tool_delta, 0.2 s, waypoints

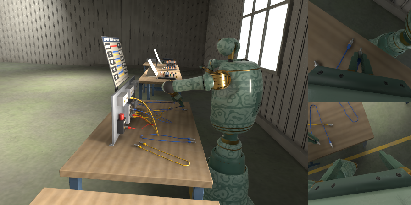R 450 361 1992, -40 91 9, 20 0 98, 110. L 254 507 1776, 56 81 18, 31 0 -95, 12. Base. Camera 1429, 1 27 96, 100 -4 0

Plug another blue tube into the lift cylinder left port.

R500500500 L492499480511500485488 B500500500
